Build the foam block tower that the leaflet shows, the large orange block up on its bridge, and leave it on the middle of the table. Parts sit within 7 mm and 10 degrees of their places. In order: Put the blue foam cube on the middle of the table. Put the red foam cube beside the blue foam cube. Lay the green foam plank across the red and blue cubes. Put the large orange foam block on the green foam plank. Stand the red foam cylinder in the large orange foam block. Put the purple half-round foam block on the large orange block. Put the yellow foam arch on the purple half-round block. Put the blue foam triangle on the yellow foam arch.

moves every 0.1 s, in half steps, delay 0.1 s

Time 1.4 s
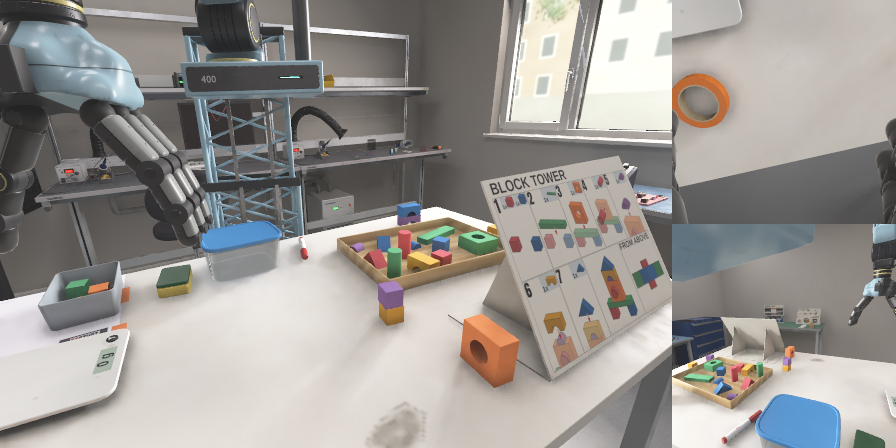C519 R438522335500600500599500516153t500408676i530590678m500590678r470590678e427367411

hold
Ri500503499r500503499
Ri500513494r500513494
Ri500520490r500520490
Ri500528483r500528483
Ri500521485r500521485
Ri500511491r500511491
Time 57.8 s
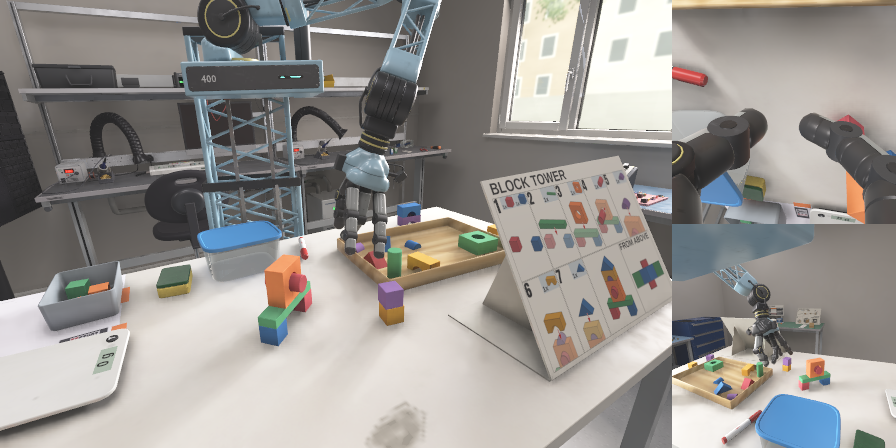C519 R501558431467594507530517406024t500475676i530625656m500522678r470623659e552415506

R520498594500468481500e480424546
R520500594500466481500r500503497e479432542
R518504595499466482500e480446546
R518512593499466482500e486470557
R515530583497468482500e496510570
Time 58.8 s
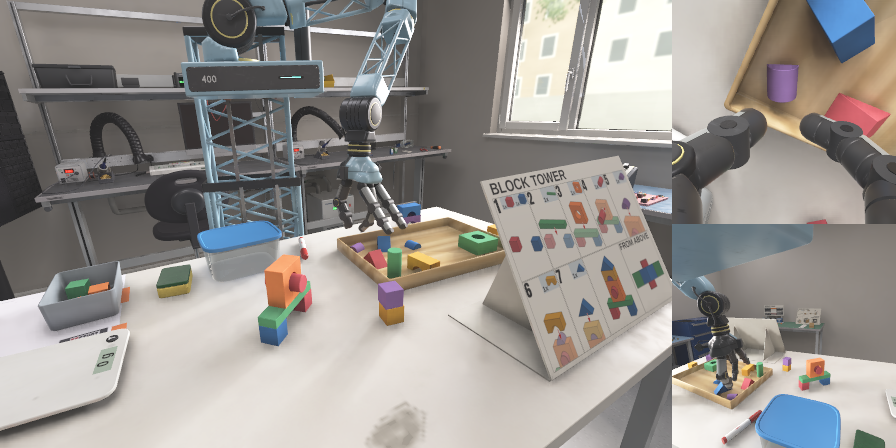C519 R510570467494600492576499434024t500475676i530625657m500522678r470622659e549410536

hold
hold
hold
R498524501500502500500
R500548500
R500556500500502500500
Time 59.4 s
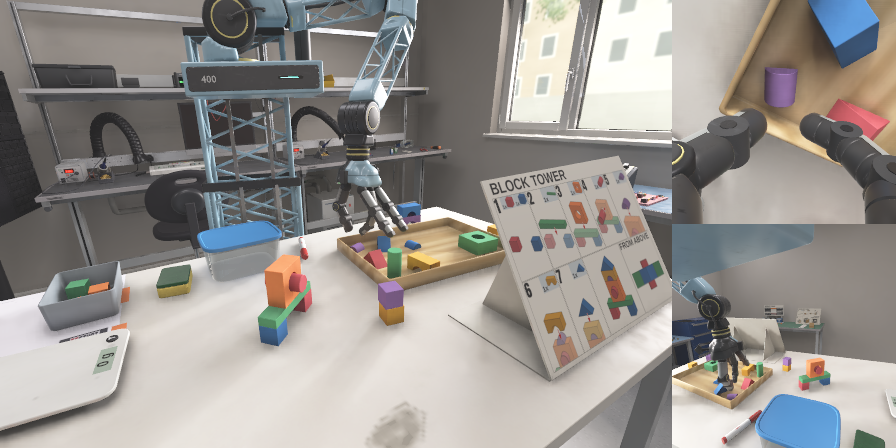C519 R510572467495600492577499436024t500475676i530625657m500522678r470622659e550416538

R502544499t500503500m500498500r500502498
R500528500t500506500m500495500
R499514502
R499504502t500506500m500495500r500503497
R497500503t500500499m500495500
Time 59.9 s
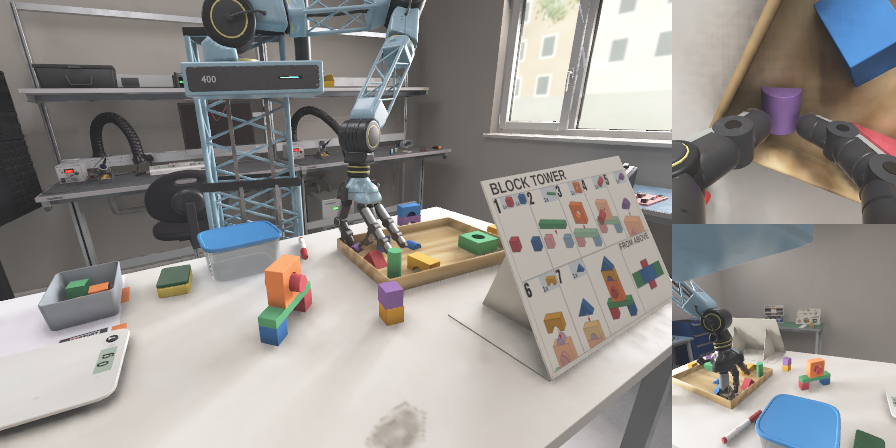C519 R510582467495600492576499435016t500479676i530625657m500519678r470621660e552426538

R496500501t500502499m500497499r500503497
R498502501499498498500t500504498i500497503m500493497r500500499
R501502498500488500500i500494505r500498501
R505500496500476500500t500506499i500493506r500498502
R506500494500466500500i500494505r500499500
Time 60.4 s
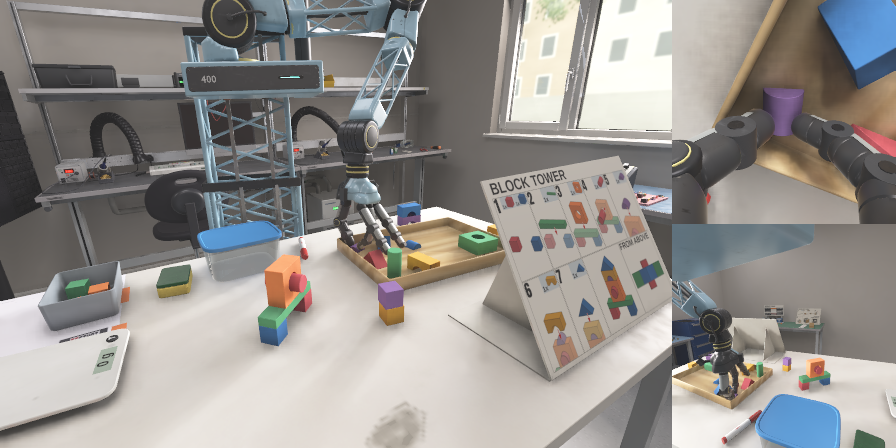C519 R510582467496600492578498437012t500481675i530622659m500516678r470617664e551427540

R508500491500460500500t500505499i500494505r500501499
R510500491500458500500i500496503r500501499e498516513
R510502491500458500500e501508502
R510502493499458498500i500500499m500494498e501506502
R508502493500458500500e501504498
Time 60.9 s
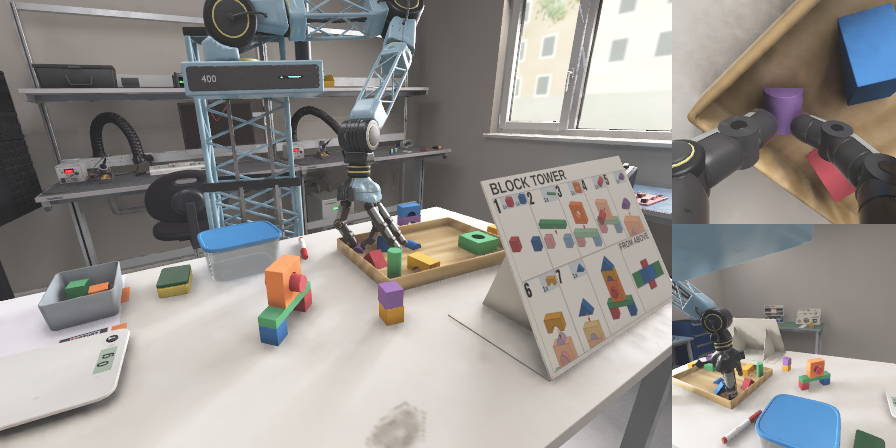C519 R512582465498600491594499466009t500483676i530612667m500515677r470612667e550432545

R509502495500460500500e499510498
R510502493500464500500e498514507
R506502494500474500500e499514509
R505502496500482500500t500503499i500504497m500496499r500502498e501504496
R503500497t500501500i500502499m500499500r500501499
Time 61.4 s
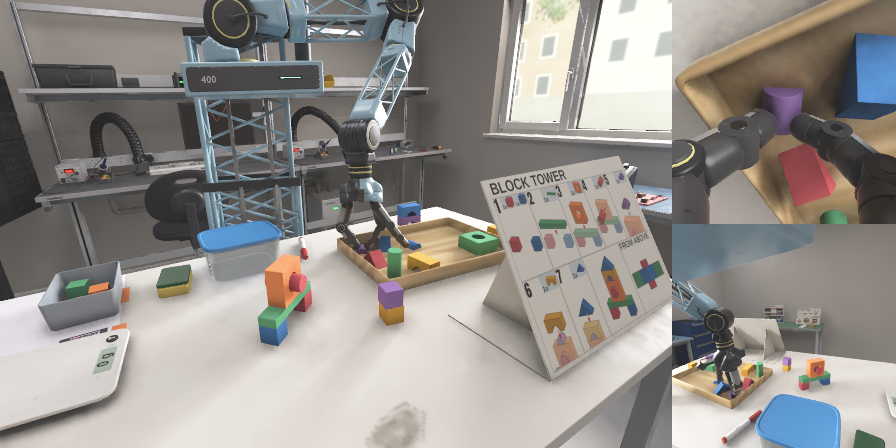C519 R514582464501600491600499498009t500483676i530610669m500515677r470612667e550434545

R501498498t500499500i500501500m500501500r500501499
R500486500501508498500
R501474502501518498500t500498500m500501500
R500466500501530498500t500497500i500503498m500503500r500507495
R498468499501536498500t500493500i500508494m500507501r500506496
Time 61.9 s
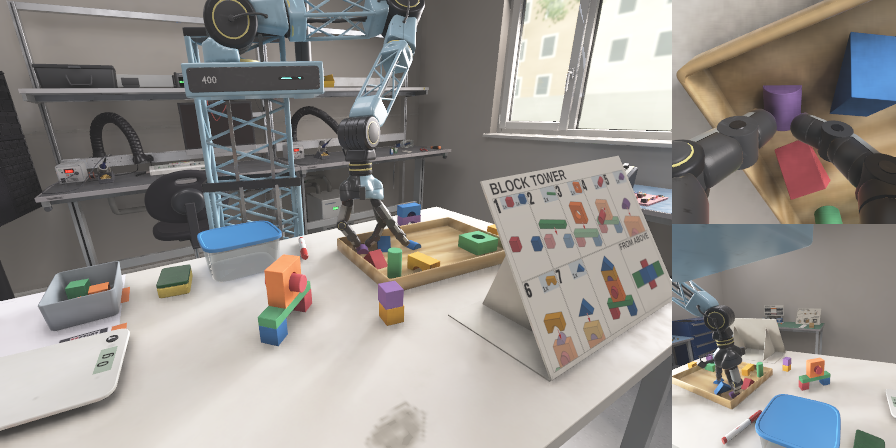C519 R514579464502600492600498493011t500481676i530610669m500515677r470608670e551427542

R498472501504538499500t500490500i500511492m500511501r500512491
R501478502504538499500t500488500i500510492m500513501r500508494
R500484500504540499500t500488500m500513500r500506495
R498490501503540497500t500491500i500505495r500505495
R498494501503540497500i500503497r500505496
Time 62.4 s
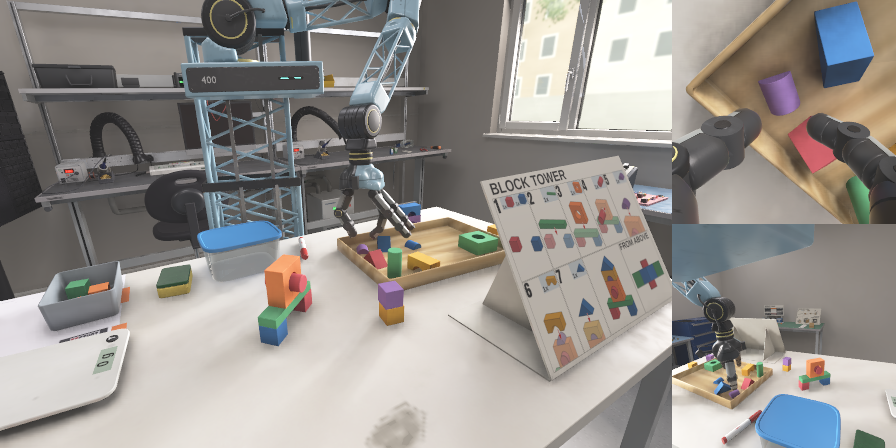C519 R514573464501600494592496460040t500468676i530622660m500531678r470618663e551414530

R500498500504538499500i500503497
R500500500504538499500r500508493
R500500500502538499500r500505496
R498498501502540499500i500505496
R500498500502538499500
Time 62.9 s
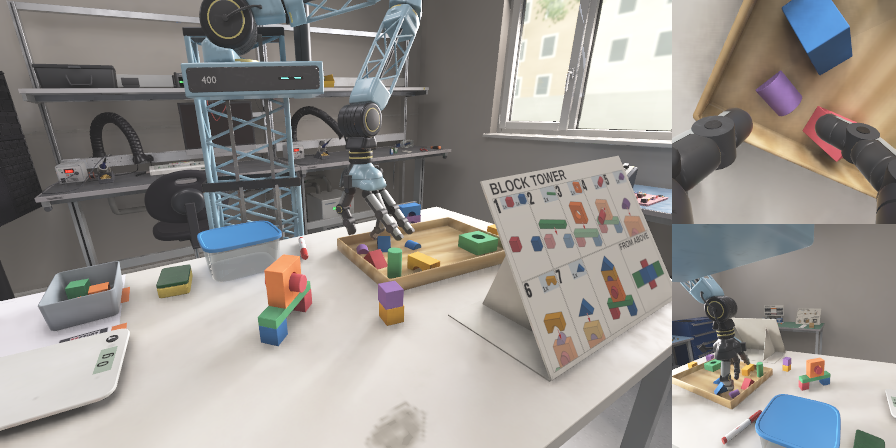C519 R514573464501600495573496432047t500464676i530621660m500534678r470624657e550407519

R500500500504538499500i500503497
R500500500504538499500
R498500501504540499500
R498498501502540499500
R498500501502538499500
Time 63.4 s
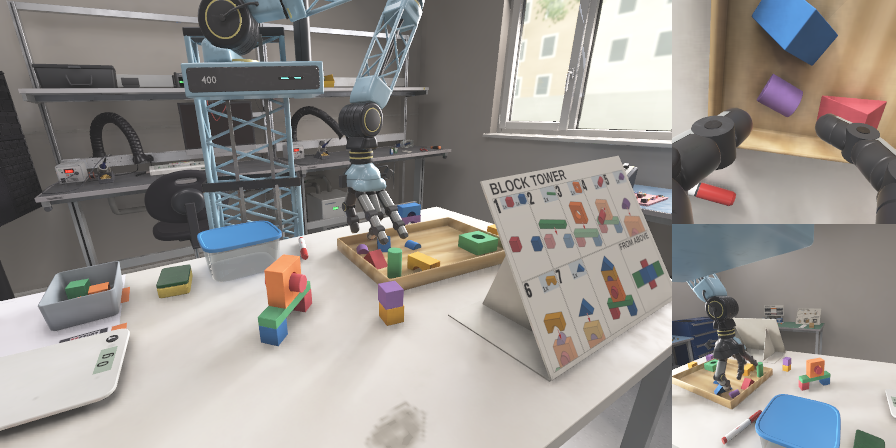C519 R514573464501600497548497413047t500464676i530625657m500534678r470625657e549402509

R501500502502538499500e489478445
R500500500504538499500
R500498500504540501500
R498500501502538501500
R501498502502536501500
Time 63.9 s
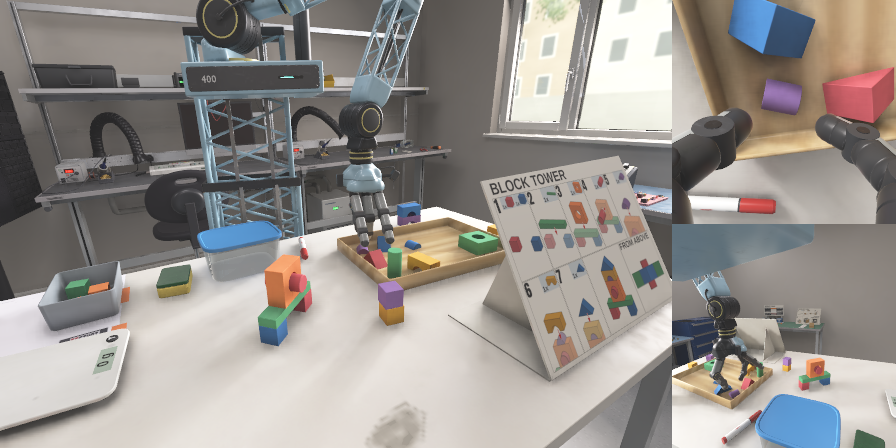C519 R514573464500600499516499401047t500464676i530625657m500534678r470625657e546397496

R501498502502524499500
hold
hold
hold
hold
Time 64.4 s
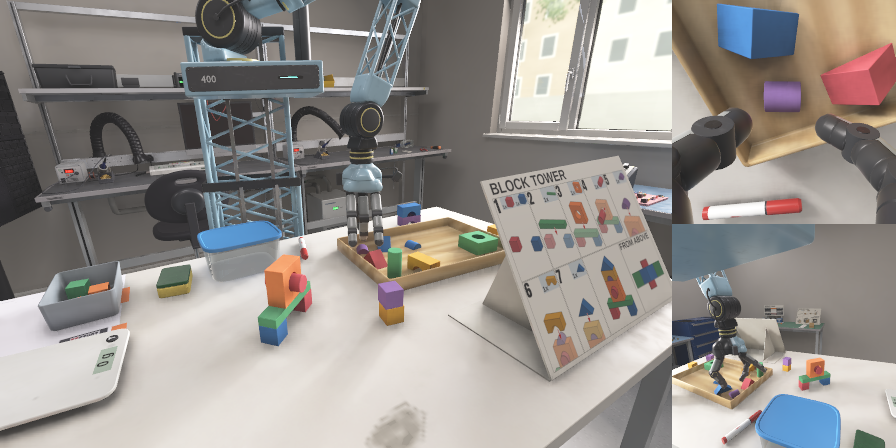C519 R514572464500600500498500400047t500464676i530625656m500534678r470625657e544395490

R498526501500496500500
R498550501500492500500
R501558502
R502546499500496500500t500502500m500499500
R499528498t500505500m500495500
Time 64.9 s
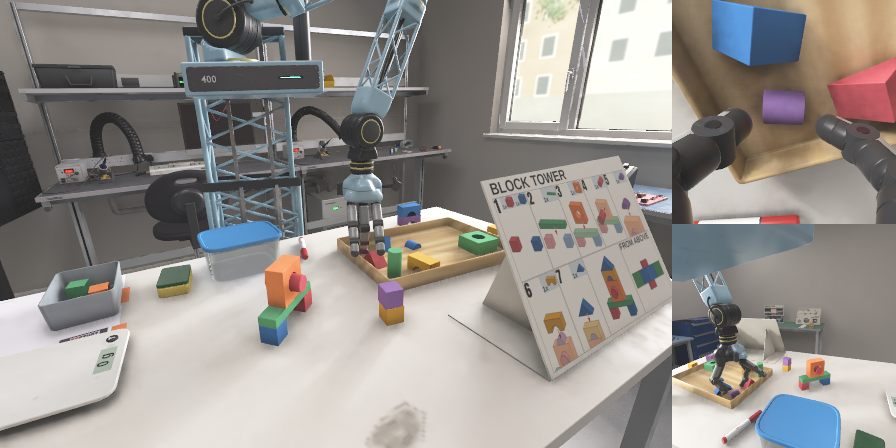C519 R514580465500600500502500400047t500464676i530625656m500534678r470625657e548404492

R496514499m500492500
Rt500505500m500495500
Rt500505500m500495500
Rt500505500m500496500
Rt500502499i500499501m500497499r500499501
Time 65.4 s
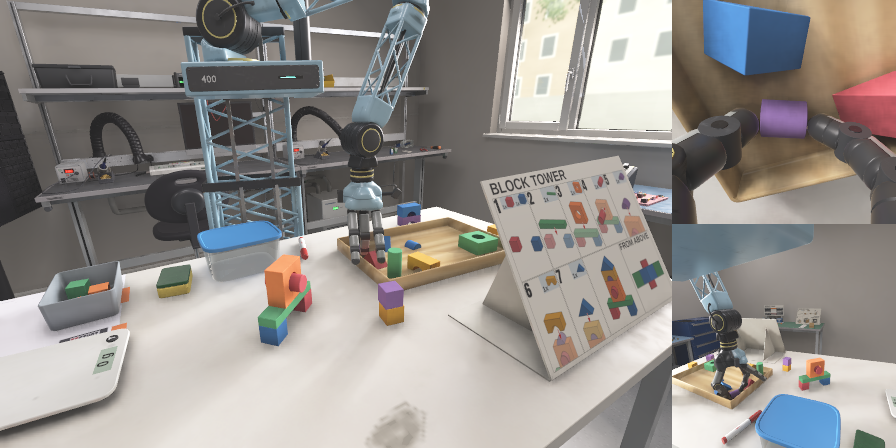C519 R514584465500600500503500400036t500469676i530625656m500528678r470625657e549408493

Rt500505499i500495505m500493498r500496503
Rt500507498i500493506m500488497r500493506
Ri500493506m500489497r500493506
R499488498t500508498i500492506r500492506
R499464496i500492506m500490497r500492506
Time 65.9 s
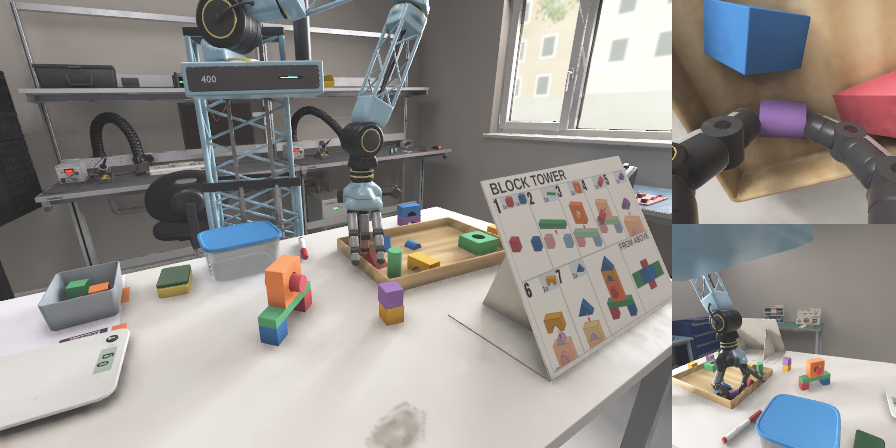C519 R514584465500600500503500400031t500471676i530618663m500525677r470618663e549408492

R495432491500494500500i500492506r500492506
R489408485500482500500i500492505r500492505e463402488
R486396473500472500500i500492505r500492505e453390483
R481394464500466500500i500493504e445388477
R474402449500462500500i500493504r500494504e441398466
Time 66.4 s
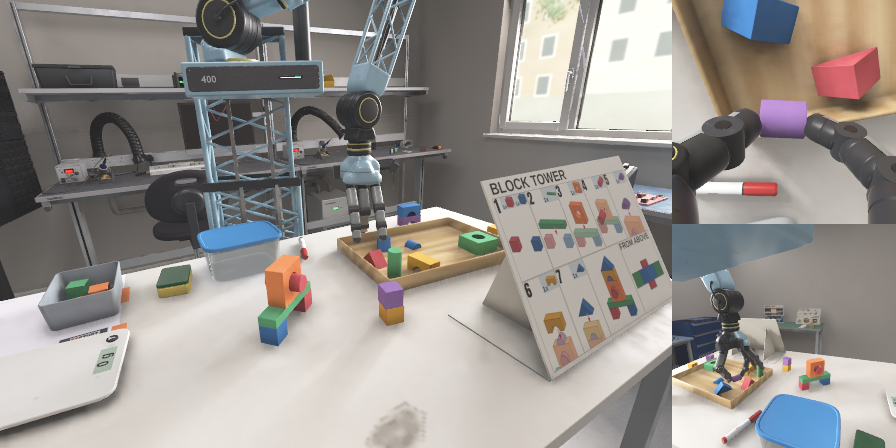C519 R512564461500600500516500401030t500471676i530606671m500525677r470605671e543390491

R463418434501460502500
R454442418501460502500i500495502r500497502
R449464407501462502500r500500499
R447484401501462502500i500497501
R446494397500462500500i500496501r500500499
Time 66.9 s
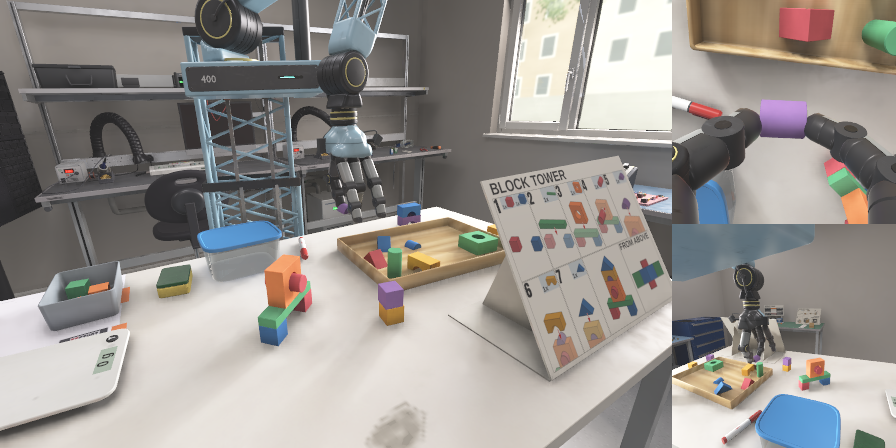C519 R502548442500600500548500412030t500471676i530598675m500525677r470601674e531373480

R444500398500462500500r500496502
R444500398500462500500i500498501r500494503
R444500398498462501500e486528433
R446500397498462501500e485528436
R446500397498462501500e482528434
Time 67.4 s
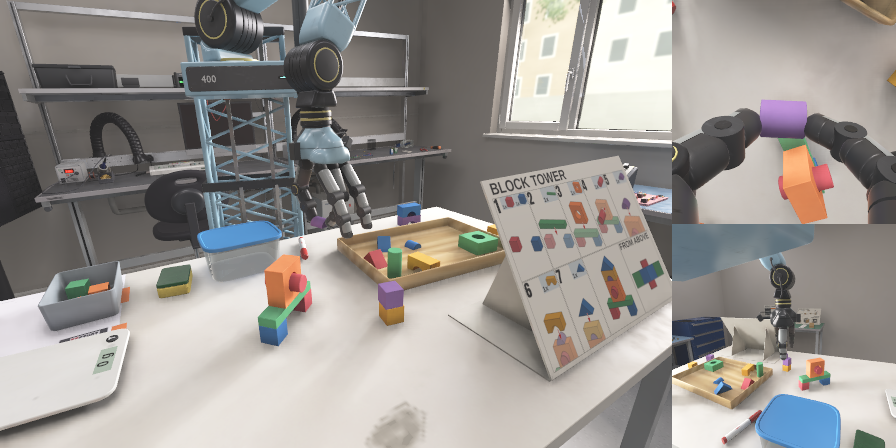C519 R486548414500600500577500436030t500471676i530595676m500525677r470596676e526380459

R446500397498462501500e475528432
R447500403498464501500e474526435
R453502416500468500500e474524443
R466506435500474500500
R476518457500484500500
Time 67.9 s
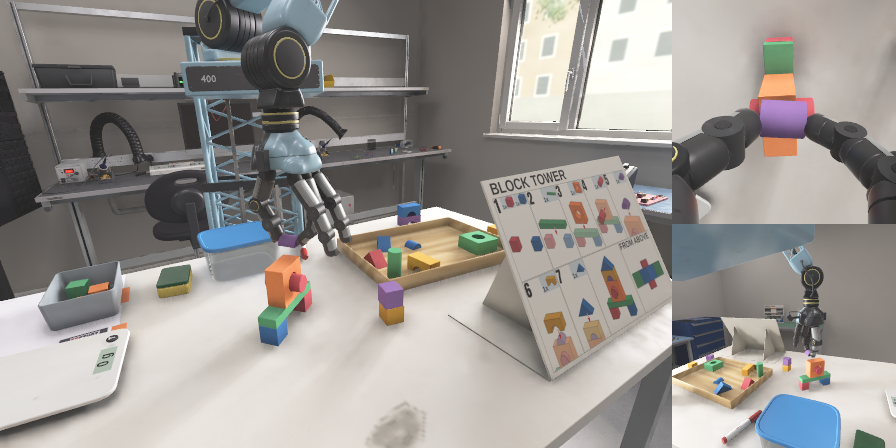C519 R475548393500600501591500459030t500471676i530594676m500525677r470595676e521385446

R489518478498492501500
R495510491
hold
hold
hold
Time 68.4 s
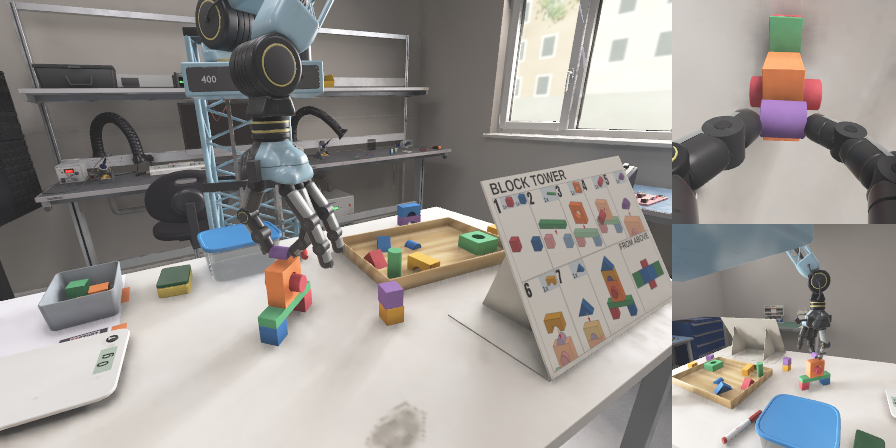C519 R473551389500600500594500465030t500471676i530594676m500525677r470595676e518389440

R501508502502498499500
R499516504
R499520502501498498500
R498516501t500506499m500492498
R499508498t500502499m500497499
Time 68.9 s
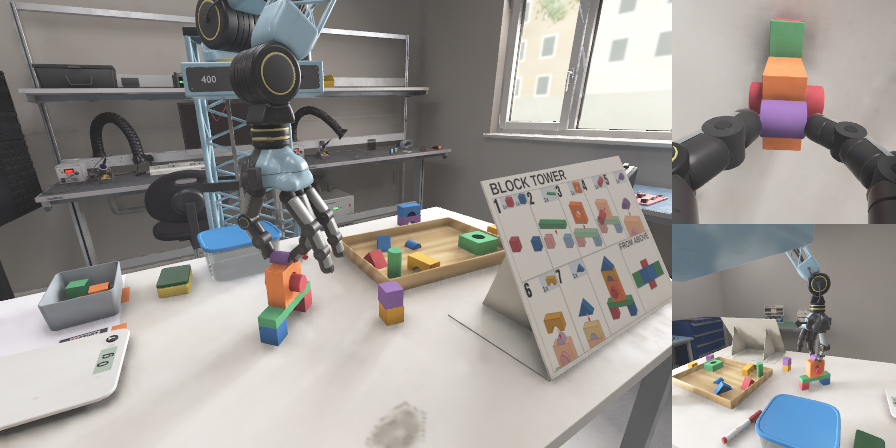C519 R473554389501600501594500466030t500471676i530594676m500525678r470595676e518391438

R500504500t500499500m500501500
hold
Rt500499500
Rt500499500m500501500
Rt500497500m500503500
Rt500493500i500510495m500507500r500510495
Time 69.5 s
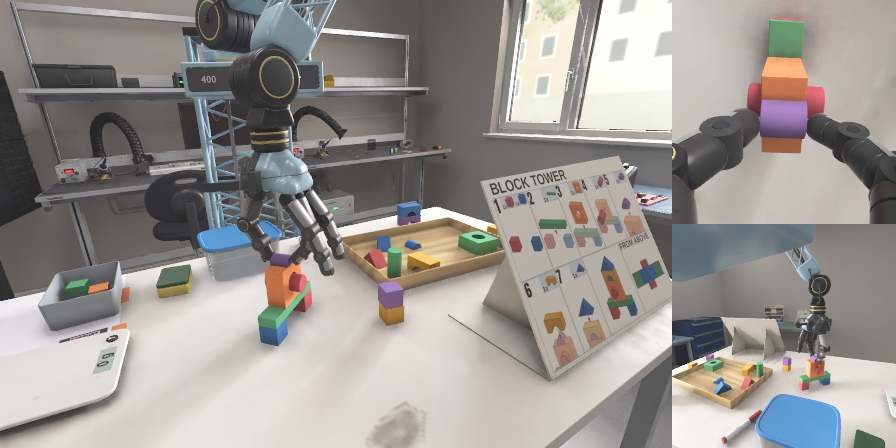C519 R473555389501600501594499466035t500469676i530594676m500528678r470595676e518391438

Rt500494500i500519489r500517491
Rt500496500i500520488r500522486
Rt500499500i500519487r500518487
R502488501i500513491e507496510
R507464504i500508494r500507494
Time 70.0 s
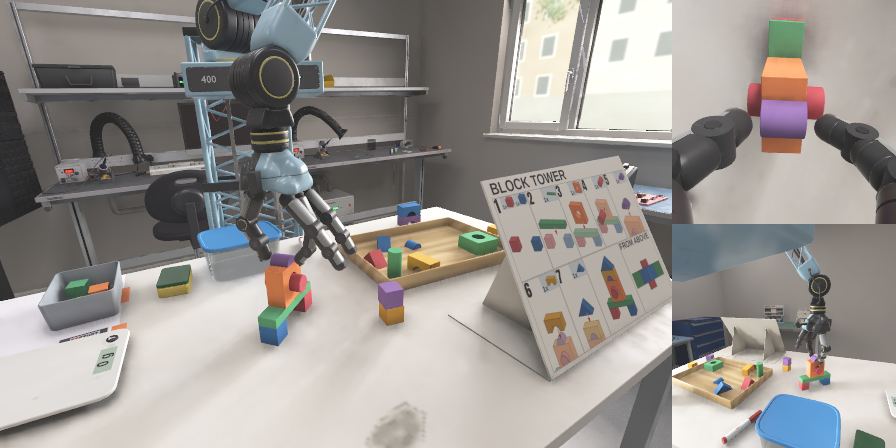C519 R473554389501600501594499466047t500464676i530620661m500534678r470620661e518391438

R530454516502494501500i500504497
R563466535505484503500r500503498e529470562
R590486550507472504500e549488577
R605496556507468504500e552498582
R605500556507468504500i500501499e550502581
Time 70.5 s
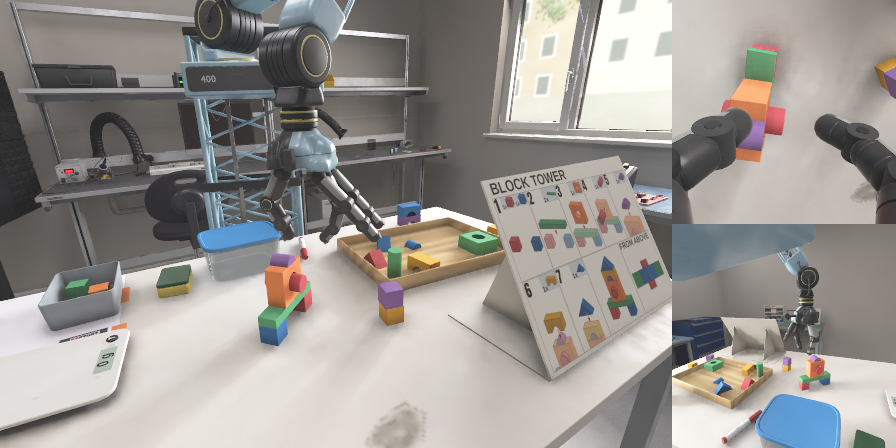C519 R489547398499600505598502481047t500464676i530624658m500534678r470625657e526385453

R602500555507468504500e545506578
R602500555509466503500e540506576
R605500556509466503500e537510574
R605500556511468501500i500502498e534512569
R602500555511468501500
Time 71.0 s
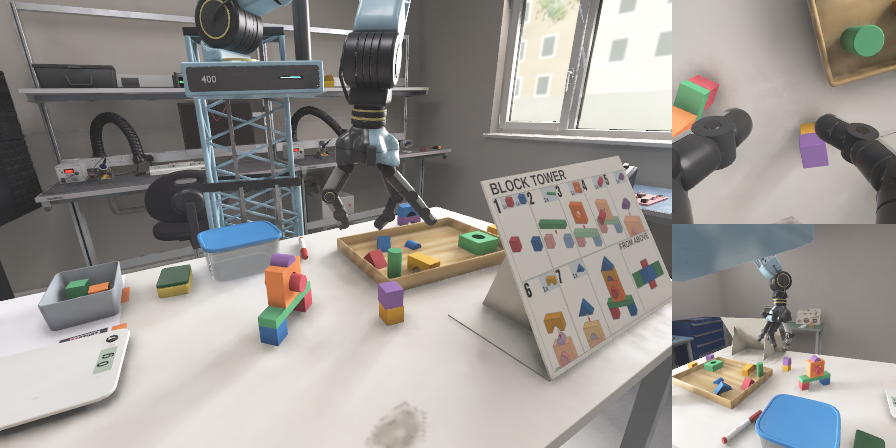C519 R515547412493599511599506510047t500464676i530623658m500534678r470625657e536387473

R602506553511468501500
R602516553511468501500e525522549
R597532552510468499500e527536540
R588554548510468499500e528554525
R572570539512470498500e526566504
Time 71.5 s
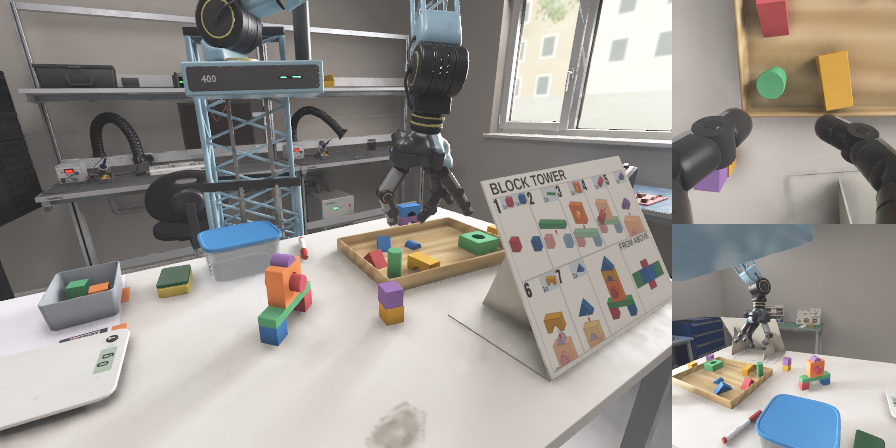C519 R538552424489598516593505535047t500464676i530623659m500534678r470625657e542392483

R557578529512472498500
R539570519510476497500
R525556513505482496500
R512536507503490497500
R505518503e503516497
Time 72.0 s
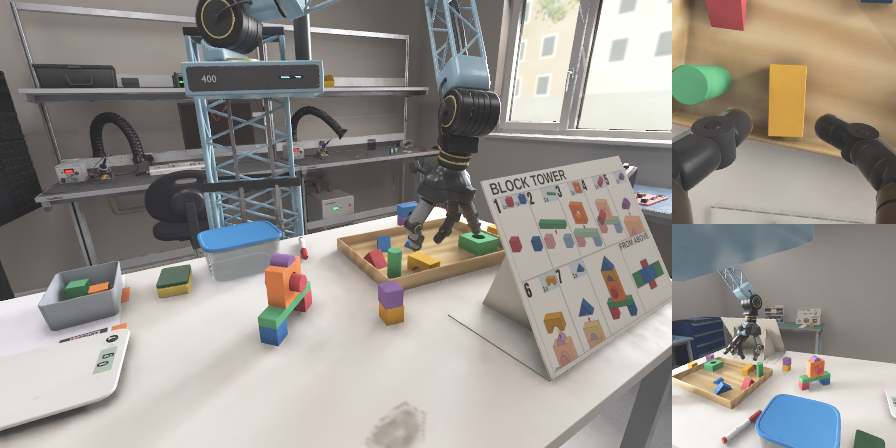C519 R549568430485597521584501554047t500464676i530623659m500534678r470625657e547407482

hold
hold
hold
hold
hold
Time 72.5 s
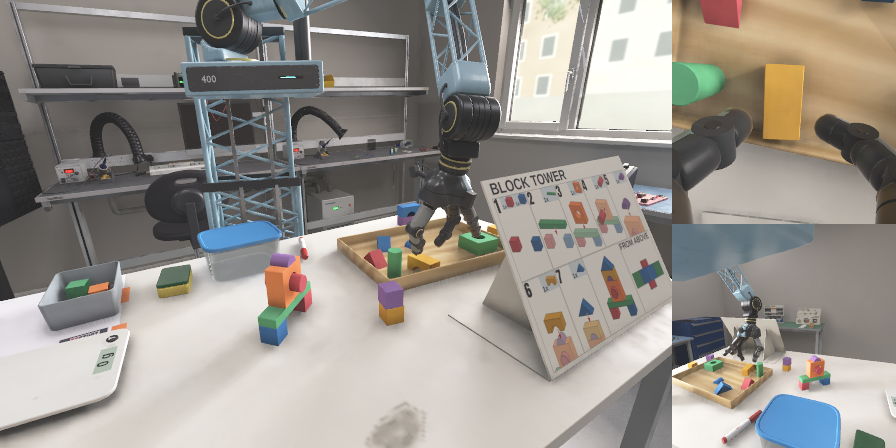C519 R549570430486597522584500555047t500464676i530623659m500534678r470625657e547409482

R500524500
R500548500
R498558499e507546488
R499548498t500502500i500502498m500499500e505540490
R498528501t500505500m500495500e503522497
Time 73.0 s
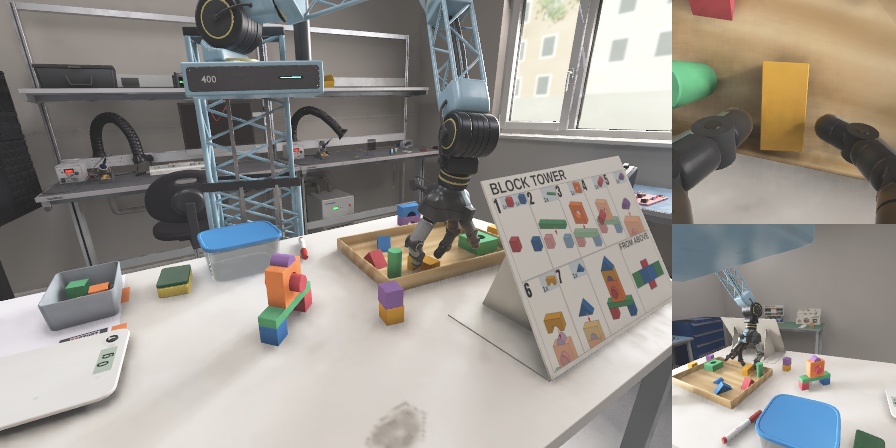C519 R550579430485596522584500555047t500464676i530623659m500534678r470625657e548417479

R498512501
R499502498t500505500m500495500
Rt500505500m500495500
R500500500t500505500m500496500
Rt500502499i500502498m500496499r500499501
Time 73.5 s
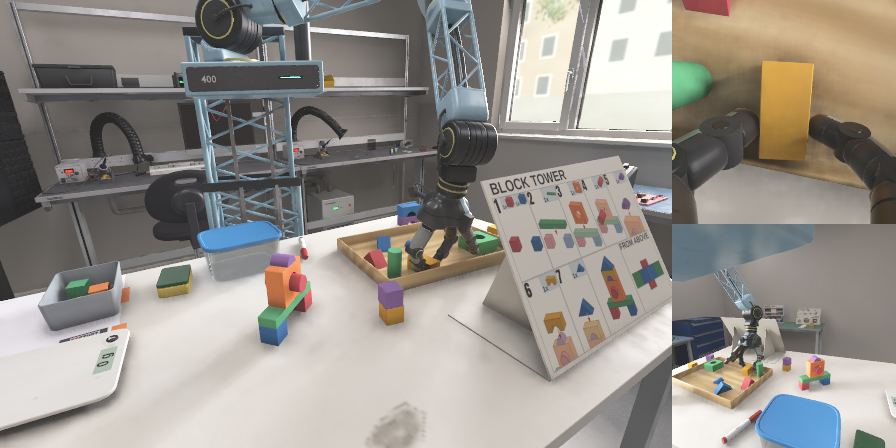C519 R549581430486597522584500555033t500471676i530622660m500527678r470624657e548418479

Rt500505499i500499500m500492498r500496503
Rt500507498i500495504m500488497r500493506
Ri500493506m500489497r500493506
R499484502t500508498i500494504m500489497r500492506
R499456504i500495503r500492506
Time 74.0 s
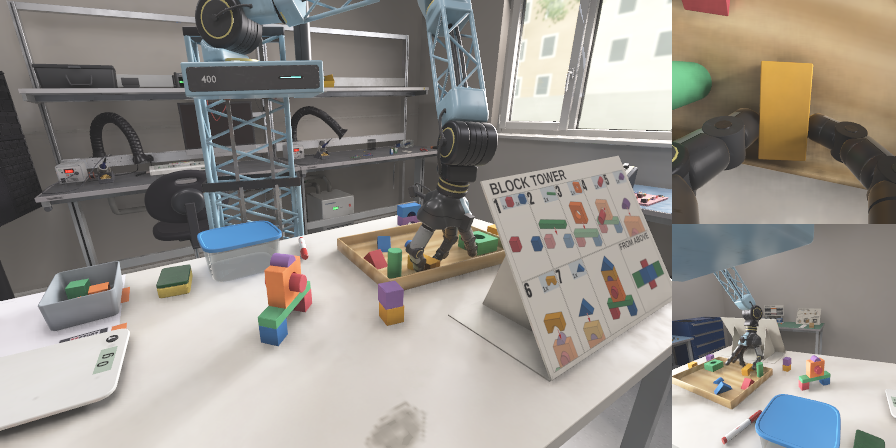C519 R549580430486597522584500555031t500472676i530613667m500525678r470617664e548418479

R494426502500506500500i500496503r500492506e491436517
R484408495500514500500i500492505r500492505e486424515
R473398485498522499500e478414509
R464392479498526499500i500497501e472410504
R450398473500530500500i500498501r500495503e467414495
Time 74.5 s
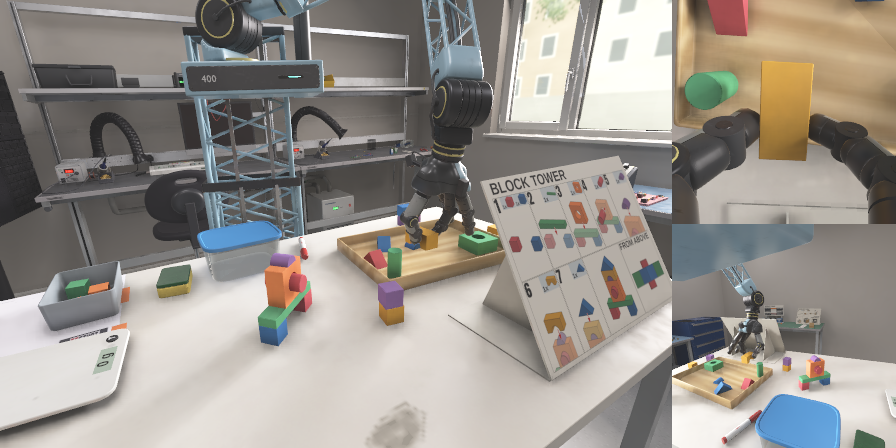C519 R545558428490597522590500543030t500472676i530603673m500525678r470605671e544398482

R435410464500530500500i500497502r500493503e465426481
R416434452500530500500i500495503r500494503e464444463
R403456444500530500500i500497502r500496502e463460447
R396478440502530499500i500499500r500495502e466482431
R393492438502530499500e467494424
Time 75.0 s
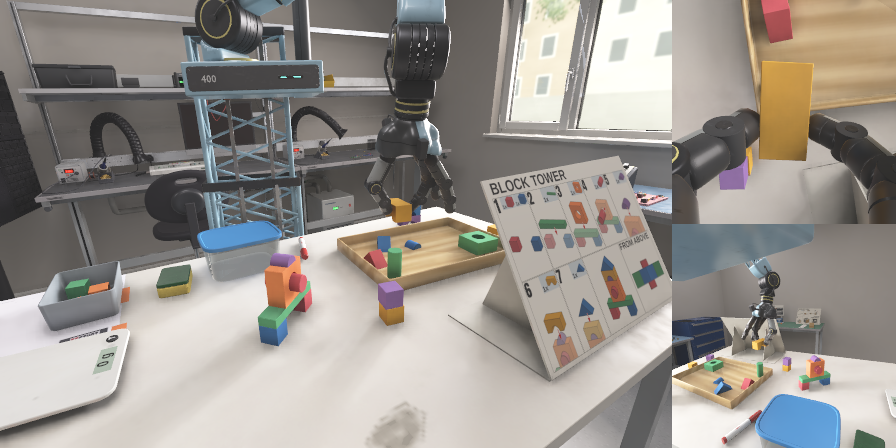C519 R527543418496597523598499521030t500472676i530600675m500525678r470599675e536385475

R393500438502530501500e465502421
R393500438502530501500i500498501e463506419
R393498438502530499500e460508418
R392500439502530499500e458510417
R393502438502530499500e453512416
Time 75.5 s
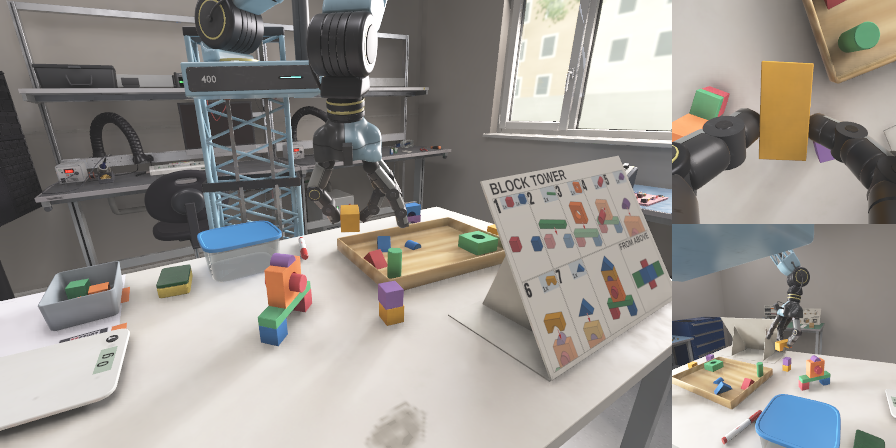C519 R498543401504597525600498492030t500472676i530598675m500525678r470594676e525386451

R393500438502530501500e450516417
R398500441502530499500e449518423
R407500449502526499500e452518431
R427508460502520499500e462522443
R452516473502514499500e475524458
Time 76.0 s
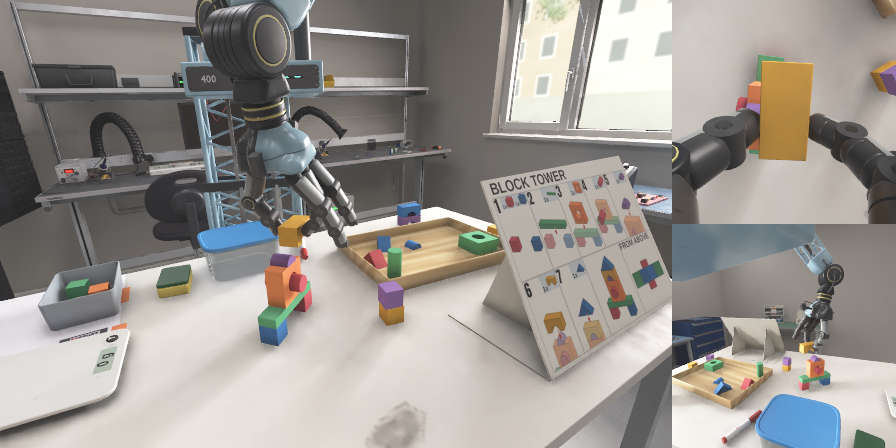C519 R476543389510596525595498470030t500472676i530598675m500525678r470594676e514389435

R476520484e486520475
hold
hold
hold
R498500501
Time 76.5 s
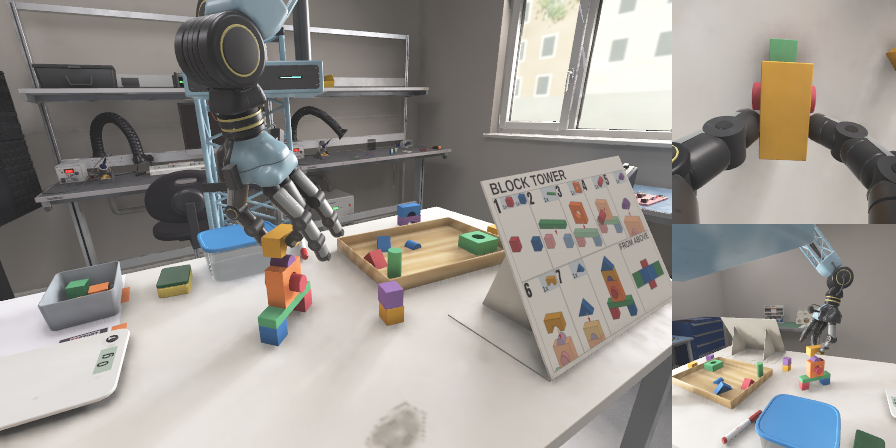C519 R471546386511596525594498466030t500472676i530598675m500525678r470594676e511393429

hold
hold
R500508500
R500518500
R500526500
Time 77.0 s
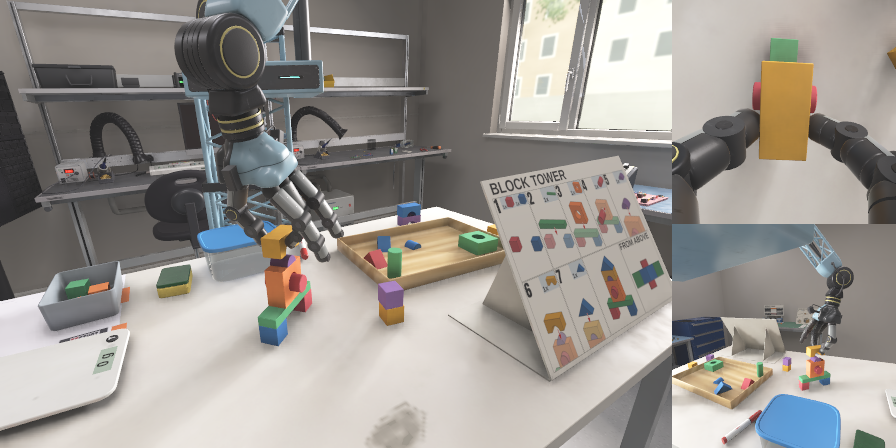C519 R471547386511596525594498466030t500472676i530598675m500525678r470594676e510393429

R500524500
R500520500
R500514500t500506499i500499500m500491498
R500510500t500502499m500497499
Rt500499500i500501500m500501500
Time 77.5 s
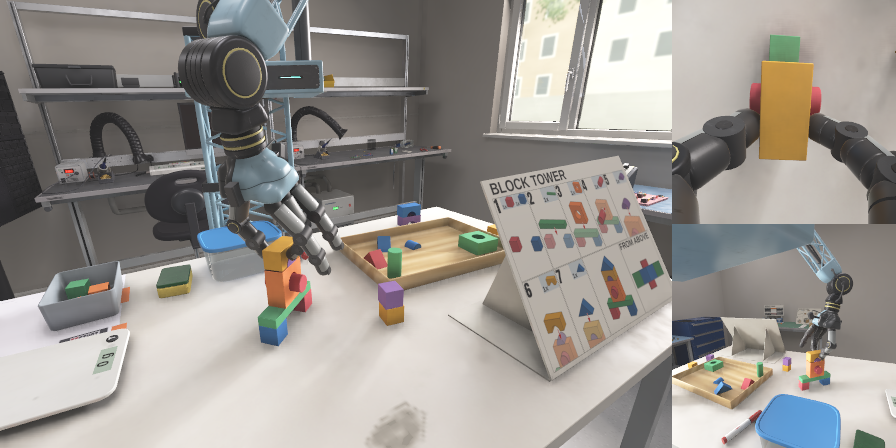C519 R471552386511596525594498466031t500472676i530597676m500526678r470594676e510397427

Ri500501500
Rt500499500
Rt500499500m500501500
Rt500496500m500503500
Rt500492500i500509495m500507500r500510495
Rt500494500i500515491r500517491
Ri500519487m500504500r500517491
Ri500517488r500516489
